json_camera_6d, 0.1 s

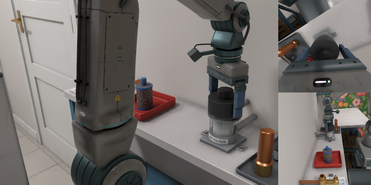R 222 31 787, 6 92 38, -32 -34 88, 99. Camera 449, -6 -92 -38
{"arm": {"position": [0.222, 0.031, 0.787], "rotation": [-0.946, 0.172, -0.274, -0.319, -0.341, 0.884], "gripper": 0.099}}

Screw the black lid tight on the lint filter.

{"arm": {"position": [0.222, 0.031, 0.787], "rotation": [-0.946, 0.172, -0.274, -0.319, -0.341, 0.884], "gripper": 0.059}}
